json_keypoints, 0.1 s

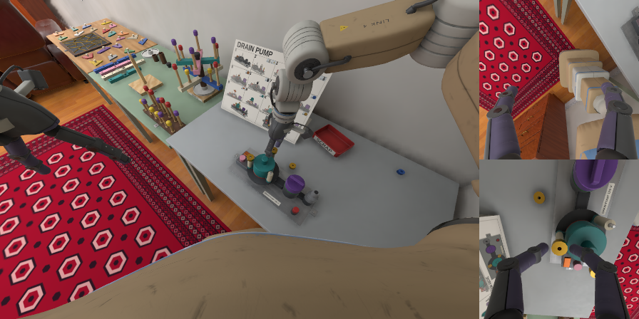R 373 -197 119, 1 0 -100, -70 72 0, 32, tips 0 -25 146, 0 24 147. L 269 239 310, 0 0 -100, 0 -100 0, 126, tips 0 75 146, 0 -74 147. Base. Camera 68 -40 565, 53 -6 -84, -15 -99 -2
{"right": {"points": [372.0, -197.0, 239.3, 390.8, -215.1, 119.4, 354.8, -177.9, 119.3], "thumb": [0.0, -24.7, 146.2], "index": [0.0, 23.7, 146.6]}, "left": {"points": [268.7, 239.0, 429.7, 268.4, 166.2, 309.5, 268.9, 312.3, 309.9], "thumb": [0.0, 74.6, 146.0], "index": [0.0, -74.1, 146.5]}, "base": [0.0, 0.0, 0.000]}

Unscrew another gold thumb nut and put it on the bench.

{"right": {"points": [371.9, -196.6, 239.3, 379.0, -221.0, 119.2, 366.1, -170.8, 119.4], "thumb": [0.0, -24.1, 146.2], "index": [0.0, 24.0, 146.6]}, "left": {"points": [268.8, 239.3, 429.8, 268.7, 166.5, 309.6, 269.0, 312.6, 310.0]}}
